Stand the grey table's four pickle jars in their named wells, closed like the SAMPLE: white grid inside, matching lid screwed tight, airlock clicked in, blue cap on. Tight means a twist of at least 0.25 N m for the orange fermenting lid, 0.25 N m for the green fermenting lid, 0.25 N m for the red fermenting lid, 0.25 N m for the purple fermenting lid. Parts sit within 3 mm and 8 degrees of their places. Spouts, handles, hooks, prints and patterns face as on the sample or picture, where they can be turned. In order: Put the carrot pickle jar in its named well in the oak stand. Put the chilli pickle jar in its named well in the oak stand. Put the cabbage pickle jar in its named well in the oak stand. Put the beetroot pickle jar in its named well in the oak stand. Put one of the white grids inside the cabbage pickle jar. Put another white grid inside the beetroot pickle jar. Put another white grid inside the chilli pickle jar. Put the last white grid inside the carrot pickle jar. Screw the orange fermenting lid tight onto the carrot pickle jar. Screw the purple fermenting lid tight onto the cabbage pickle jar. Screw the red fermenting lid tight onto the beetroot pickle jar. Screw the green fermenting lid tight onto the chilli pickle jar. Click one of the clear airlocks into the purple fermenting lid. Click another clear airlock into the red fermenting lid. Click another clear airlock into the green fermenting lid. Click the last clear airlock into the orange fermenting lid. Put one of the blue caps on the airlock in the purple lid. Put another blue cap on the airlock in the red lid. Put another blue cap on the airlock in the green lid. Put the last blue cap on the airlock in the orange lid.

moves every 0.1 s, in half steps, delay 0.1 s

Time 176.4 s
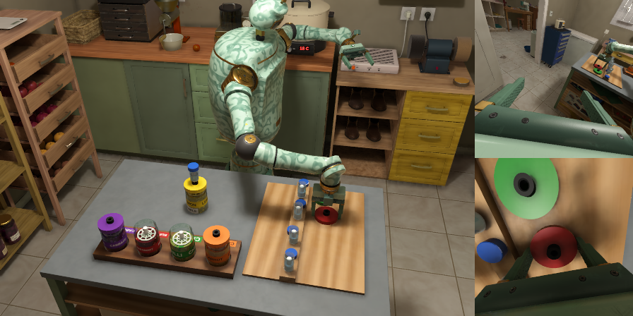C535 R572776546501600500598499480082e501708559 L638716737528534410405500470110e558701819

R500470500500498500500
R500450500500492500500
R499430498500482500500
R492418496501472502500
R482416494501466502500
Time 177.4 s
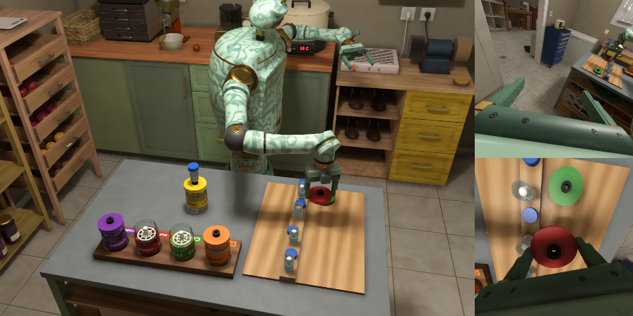C535 R559750542500600500597500524082e487696556 L638716737528534410405500470110e558701819

R418486479501464502500
R410490478501464502500
R407492478501464502500
R404490475500462500500
R404490475500462500500
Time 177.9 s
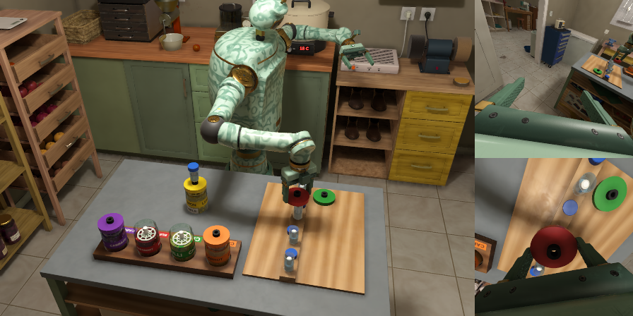C535 R538747537500600500586500552082e467686559 L638716737528534410405500470110e558701819

R406490476501462502500
R406490476501462502500
R404492478501462502500e438468535
R404490478500462500500
R406490476500462500500
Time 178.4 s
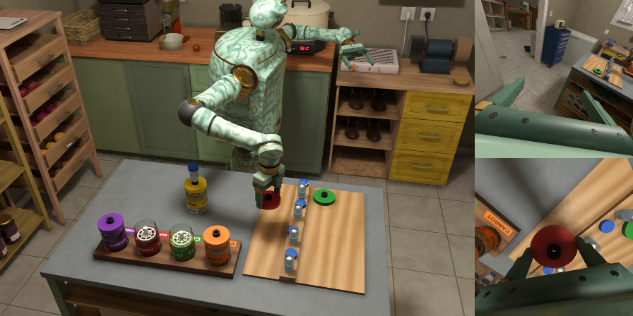C535 R513745531500600501563500578082e450676568 L638716737528534410405500470110e558701819

R407490475501462502500
R406490476501462502500
R406490476500462503500
R407492478498462501500e463502533
R406492476500462500500e464508532
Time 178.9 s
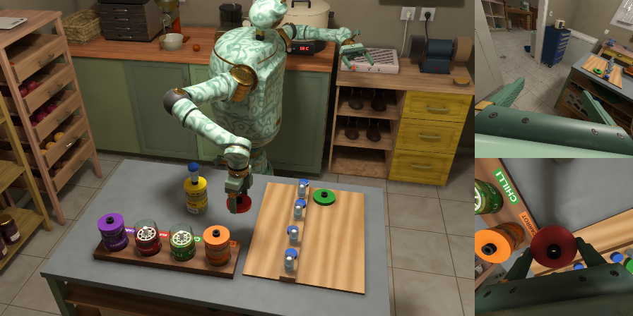C535 R488743525500600500533500594082e439673577 L638716737528534410405500470110e558701819

R406492476501462502500e470512527
R406490476501462502500
R406492476500462500500
R407494478500464500500
R406496476500462503500
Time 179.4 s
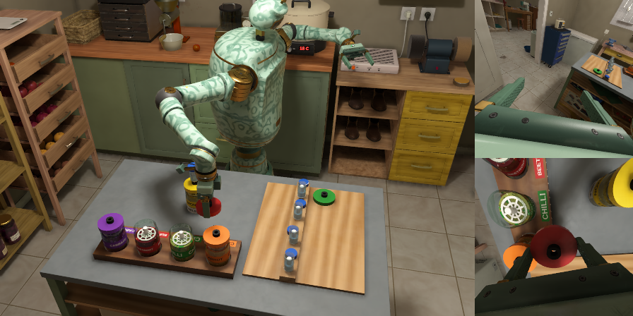C535 R463741518501600500499500600082e432676583 L638716737528534410405500470110e558701819

R406498476500462503500
R409498477500462500500e492528506
R406498476500462500500e497532500
R406500476500462503500
R407502475500464503500
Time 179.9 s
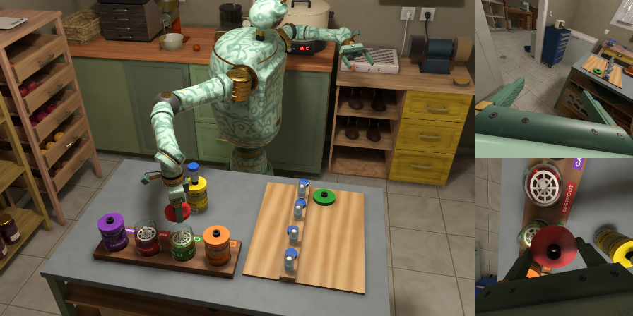C535 R436741512500600500462500592082e431683584 L638716737528534410405500470110e558701819

R411502477501464502500
R417502478500466500500
R436502482498474501500
R459500487500482503500
R479498494
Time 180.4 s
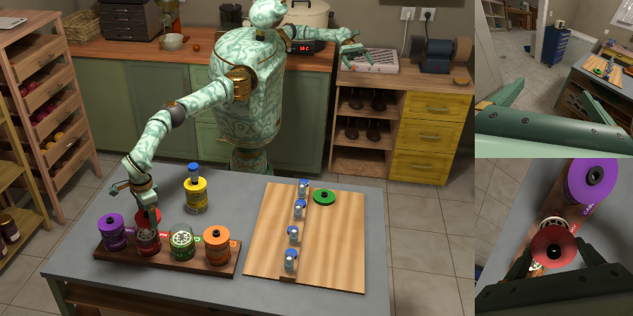C535 R418743507501600500440500580082e438687576 L638716737528534410405500470110e558701819

hold
hold
hold
hold
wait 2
R503512500499500498500
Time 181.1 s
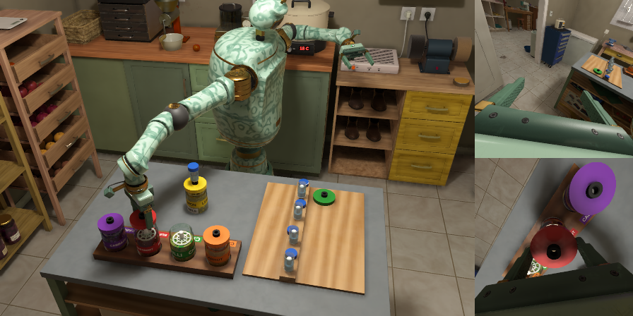C535 R416742507500600500438499579082e439687575 L638716737528534410405500470110e558701819

R503522500497498497500
R502526499499498496500
R500524500
R500520500499500498500
R500518500
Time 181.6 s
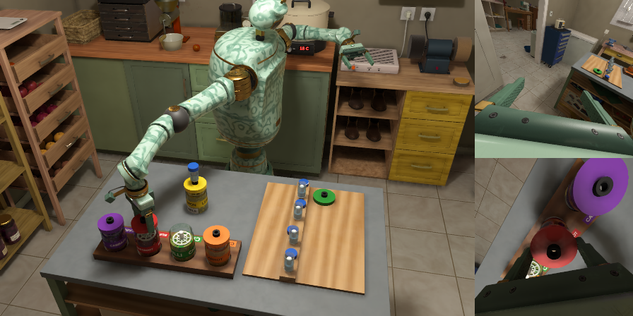C535 R417749507502600499438502578082e439690575 L638716737528534410405500470110e558701819

R500518500
R500516500
R500510500
hold
hold
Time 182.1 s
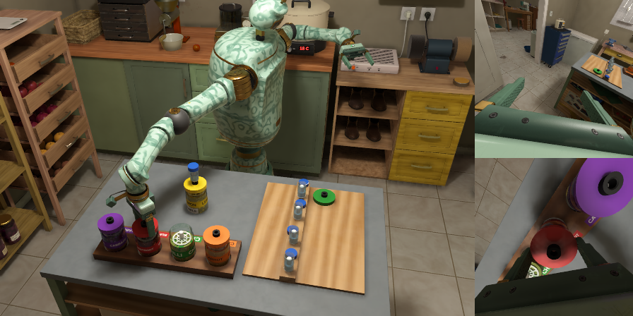C535 R417751507502600499438502578082e440692575 L638716737528534410405500470110e558701819

hold
R500504500500526500500
R500504500500554500500
R500504500500580500500
R500504500500598500500
R500504500500606500500
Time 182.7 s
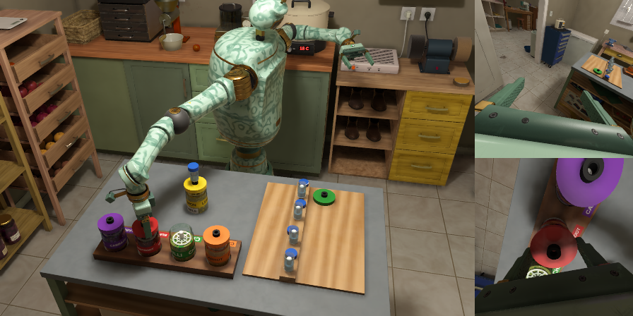C535 R417752507502600499486501599082e439691575 L638716737528534410405500470110e558701819

R500504500500606500500
R500504500500606500500
R500504500500606500500
R500504500500606500500
R500504500499606498500
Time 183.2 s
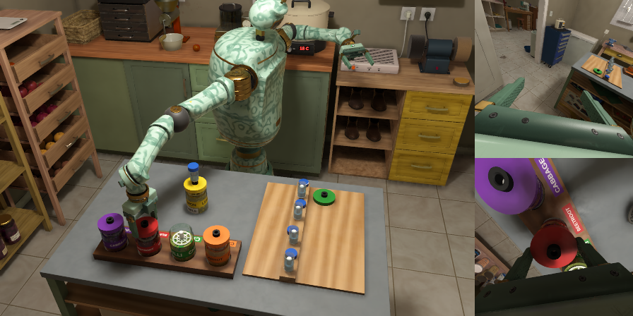C535 R417752507502600499573499569082e440689575 L638716737528534410405500470110e558701819

R500504500499608498500
R500504500500608500500
R500504500502606499500
R500504500499606498500
R500504500499606498500
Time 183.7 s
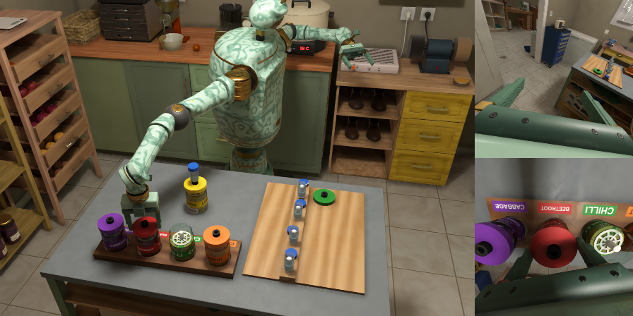C535 R417752507502600499599498489082e440687575 L638716737528534410405500470110e558701819

R500504500499606498500
R502504499500606500500
R502504499499608498500e499504498
R500504500499608498500
R500504500499608498500
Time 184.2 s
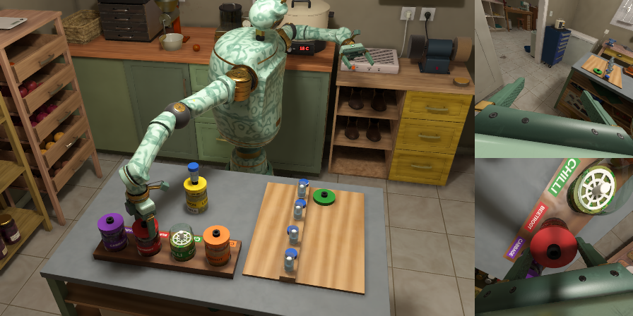C535 R417752507502600499548499412082e441686574 L638716737528534410405500470110e558702819

R499504498499608498500e498500501
R500504497500608500500
R502504499500606500500e499504498
R502504499499604498500
R500504500499590498500
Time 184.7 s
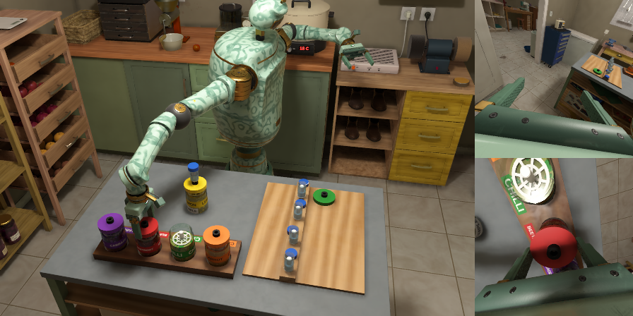C535 R417752507502600500447501415082e441686574 L638716737528534410405500470110e558701819

R500504500500570500514
R500504500500540500500
hold
hold
R500498500500496500500
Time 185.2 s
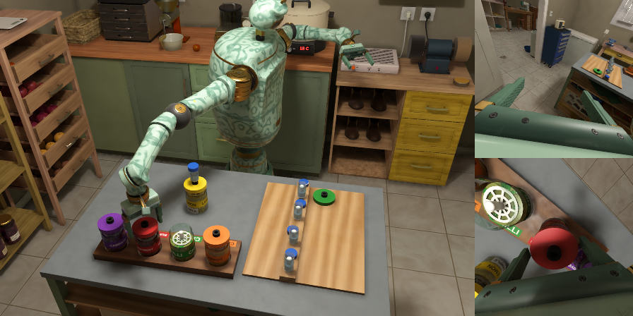C535 R417753507502600500422501437096e441685574 L638716737528534410405500470110e558701819

R500500500500476500500
R500500500500450500500
R500498500500424500500
R500498500498406501500
R500500500500398500500
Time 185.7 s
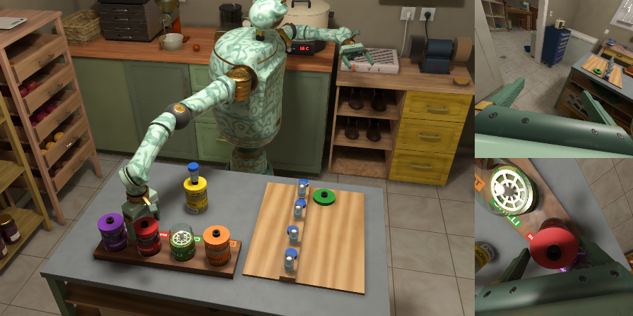C535 R417753507502600499464500407096e440686574 L638716737528534410405500470110e558701819

R498500501500396500500
R500498500500394500500
R500498500500396500500
R500500500500398500500
R500500500500398500500
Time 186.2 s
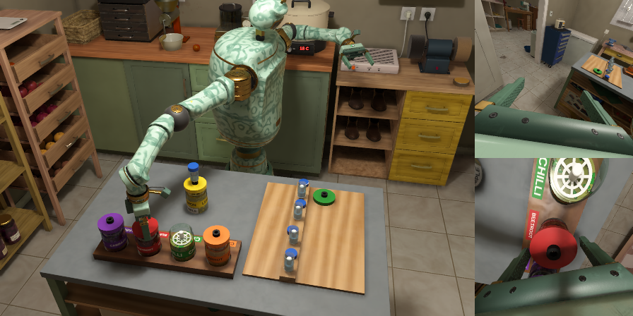C535 R417753507502600499555498417096e440689575 L638716737528534410405500470110e558701819

R498498501500398500500
R500498500500396500500
R500500500500394500500
R500500500500396500500
R500500500498396501500
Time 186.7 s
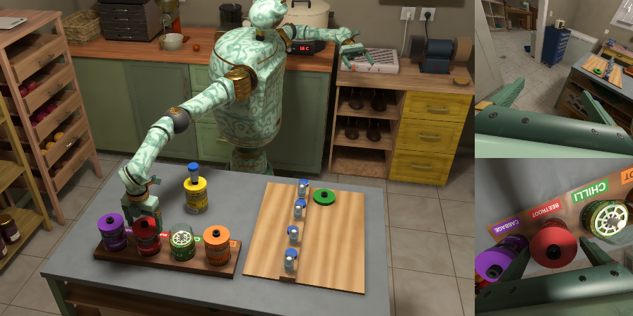C535 R417752507503600499599497486096e440691575 L638716737528534410405500470110e558701819

R500498500498398501500
R500498500501412502500
R500500500501432502500
R500500500500462500500
hold
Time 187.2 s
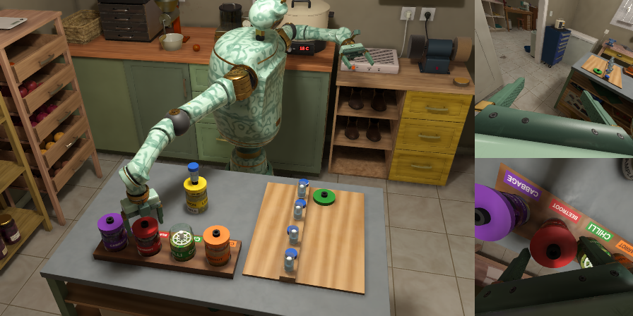C535 R417752507502600499581499559096e440693575 L638716737528534410405500470110e558701819

hold
R500500500500500500460
R500500497500500500460
R502498499500500500460
R500500500500500500490
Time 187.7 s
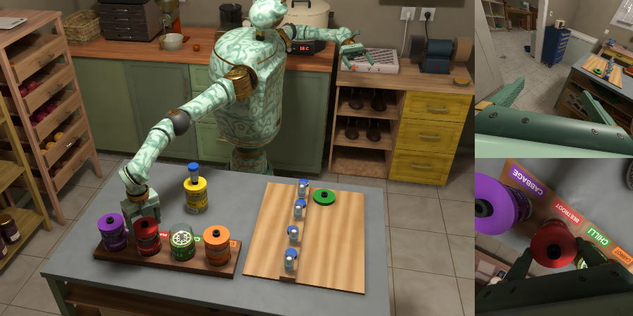C535 R417752507502600499579499561083e440693575 L638716737528534410405500470110e558701819

R500500500500502500490
R500506500500516500490
R500514500500530500500
R500520500500538500500
R499528498500540500500
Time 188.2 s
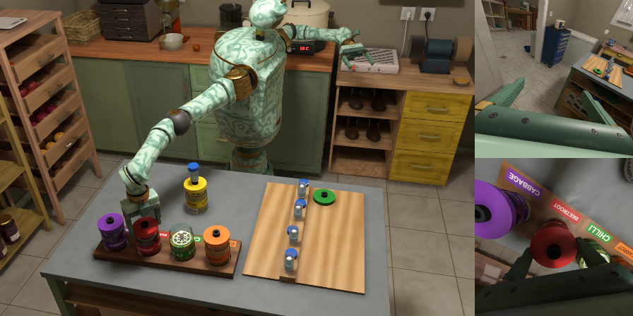C535 R417752507502600499587499549083e440693575 L638716738528534410405500470110e558701819

R499528498500548500500
R499528498502558499500
R499530498502576499500
R499528498500592500500
R500528500500598500500
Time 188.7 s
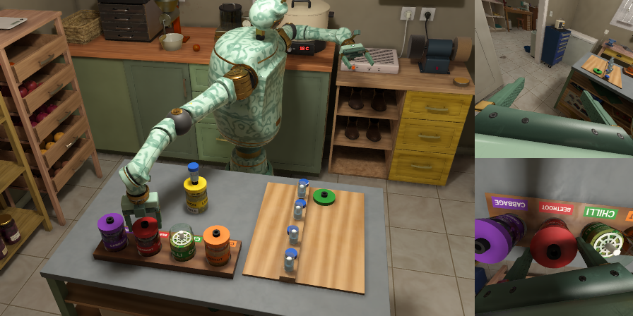C535 R417753507502600499600498497083e441692574 L638717738528534410405499470110e558701819

R499530498502600499500
R499530498500600497500
R500528500500602500500
R500528500500602500500
R497530497500602497500
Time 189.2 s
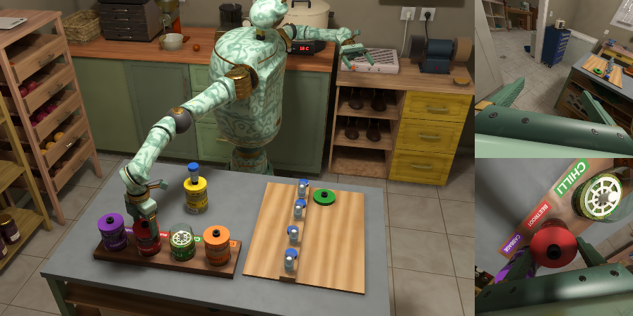C535 R417753507501600499553498415083e440690574 L638717738528534410405499470110e558701819

R500530497500602497500
R502530496500604497500
R502530496500602497500
R502530496499602498500
R499530496499588498500
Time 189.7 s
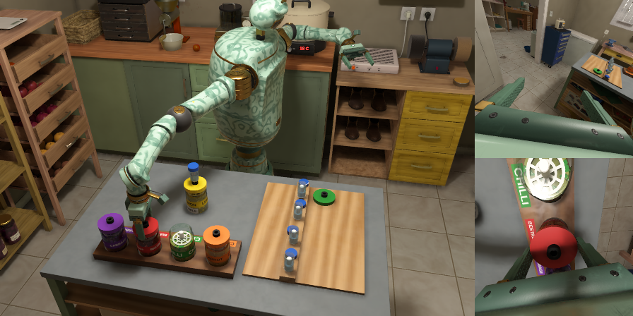C535 R417753507501600499475500403083e441689574 L638717738528534410405499470110e558701819

R501530494499568498500
R502530496499540498500e497498503
hold
R501530494500506500500
hold
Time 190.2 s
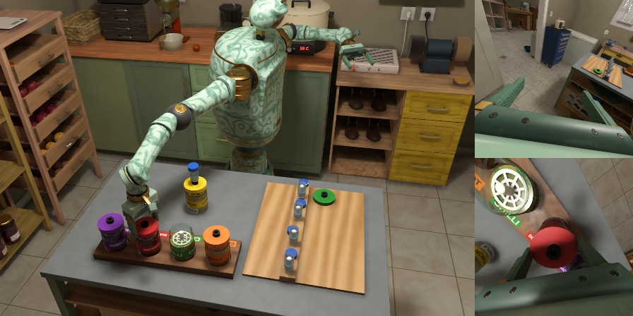C535 R417753507502600499440501420083e442687573 L638717738528534410405499470110e558701819

hold
R502518496500518500500
R500508497500534500500
R499506496500538500500
R499506496500536500515
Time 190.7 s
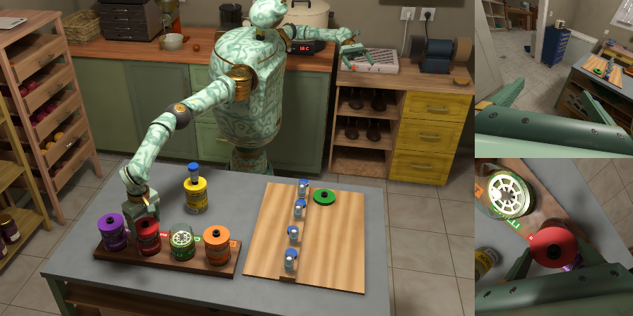C535 R417753507502600499429501430083e441686574 L638716738528534410405500470110e558701819

R500506497500522500500
hold
hold
hold
R498494501
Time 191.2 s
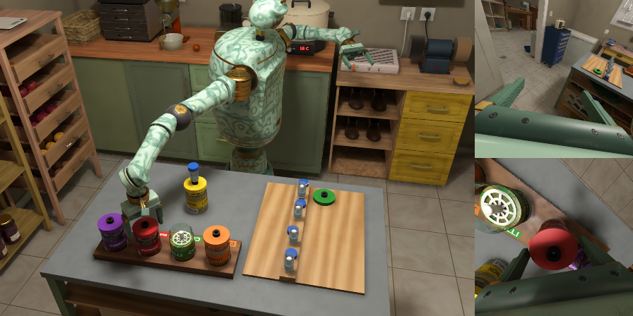C535 R417753506502600499420501439098e442687573 L638716737528534410405500470110e558701819

R498490501
R500484500
R504480502
R514472507500492500500
R529466513500482500500
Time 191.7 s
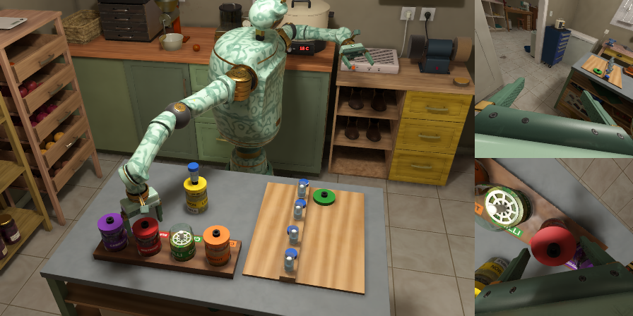C535 R417750507502600499421501439098e439683575 L638716737528534410405500470110e558701819

R544464519500472500500
R555464523500466500500
R561466525500462500500
R563468526500462500500
R568472527499462498500
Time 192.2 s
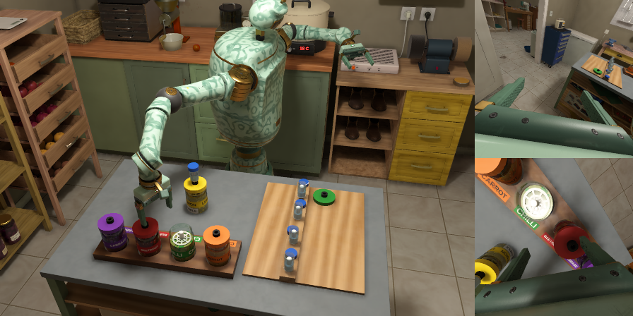C535 R430740512501600499441500419098e432672585 L638716737528534410405500470110e558701819

R573476526500462497500
R567484522502464499500
R563490521503464500500e497498505
R559492519502464499500
R559492519502464499500
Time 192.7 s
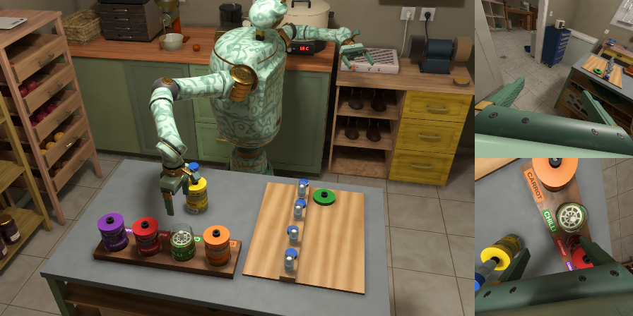C535 R448735518501600499471499404098e430669588 L638716737528534410405500470110e558701819

R562496519502462499500
R566498521502462499500
R568498520500462500500e504508492
R568500520500464500500
R571500520502462499500
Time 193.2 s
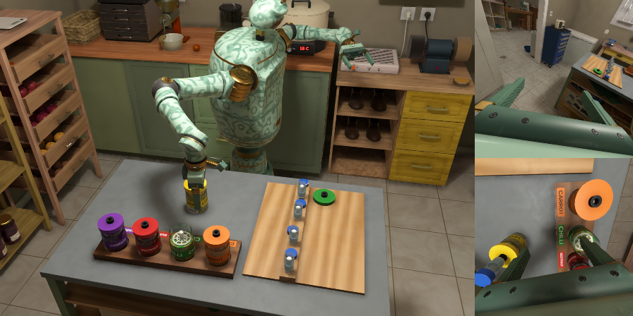C535 R465734523501600499506499400098e431669587 L638716737528534410405500470110e558701819

R571500520502462499500
R572500521502462499500e515510480
R571500520500464500500e515514477
R571500520500464500500
R571500520500462500500
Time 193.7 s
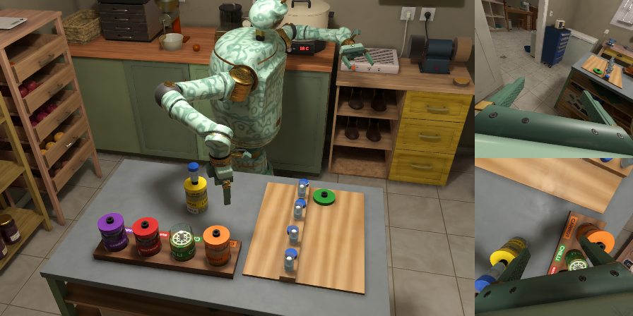C535 R485734529501600499542499409098e435671581 L638716737528534410405500470110e558701819

R569500521502462499500
R571500520502462499500
R571500520500462500500e532516469
R571500520500462500500e533522468
R571500520500462500500
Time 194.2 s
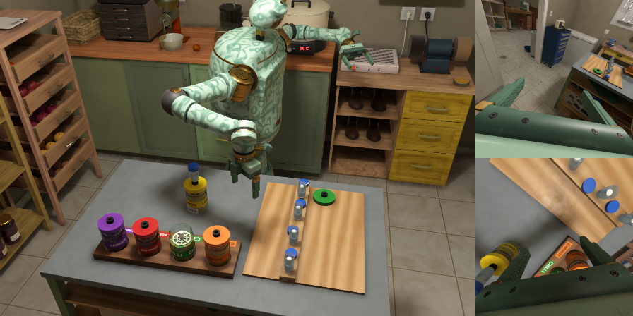C535 R502734534501600500569499427098e443675573 L638716737528534410405500470110e558701819

R569500521500462500500
R566504521500464500500
R567506522502464499500
R566510524502464499500
R563512526500462500500
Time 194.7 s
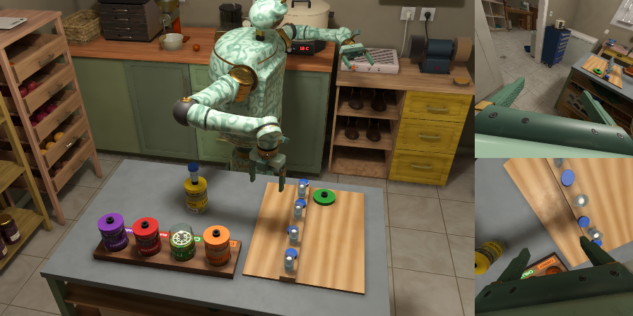C535 R520734539501600500589499455098e454679565 L638716737528534410405500470110e558701819

R561516527500462500500
R558518527500462500500
R557522528500462500500
R555526530500464500500
R554530531500464500500
